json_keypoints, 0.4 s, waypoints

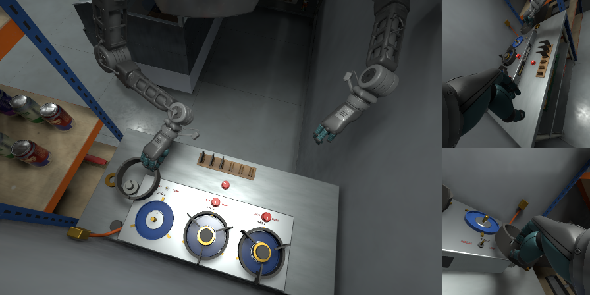R 459 -225 139, 30 -30 -91, 64 -64 42, 3, tips 17 38 123, 20 58 126, 3 53 125, -13 55 122. L 428 382 256, 14 10 -99, -49 87 2, 36, tips 15 -22 124, 24 -72 126, 7 -72 126, -10 -40 66. Base. Camera 744 -35 917, -41 7 -91, 8 100 4
{"right": {"points": [422.8, -189.2, 247.5, 451.7, -217.4, 133.9, 466.3, -231.9, 143.5], "thumb": [16.6, 37.8, 123.3], "index": [19.8, 57.8, 125.7], "middle": [3.4, 53.0, 124.8], "ring": [-13.0, 55.0, 121.6]}, "left": {"points": [411.2, 369.3, 373.9, 413.8, 405.8, 256.2, 441.4, 357.4, 255.0], "thumb": [14.8, -21.5, 124.5], "index": [24.2, -72.1, 125.8], "middle": [6.7, -72.4, 125.6], "ring": [-9.9, -40.5, 65.6]}, "base": [0.0, 0.0, 0.000]}

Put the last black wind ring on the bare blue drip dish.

{"right": {"points": [567.5, -127.0, 265.5, 592.8, -161.2, 152.9, 603.4, -175.9, 161.5], "thumb": [20.1, 72.1, 104.3], "index": [19.6, 33.1, 114.4], "middle": [4.6, 42.8, 119.0], "ring": [-11.8, 49.7, 119.1]}, "left": {"points": [411.5, 369.1, 373.9, 414.1, 405.3, 256.2, 441.5, 357.2, 255.1], "thumb": [14.8, -20.9, 124.4], "index": [24.2, -72.2, 125.8], "middle": [6.6, -72.5, 125.6], "ring": [-9.8, -40.5, 65.7]}}
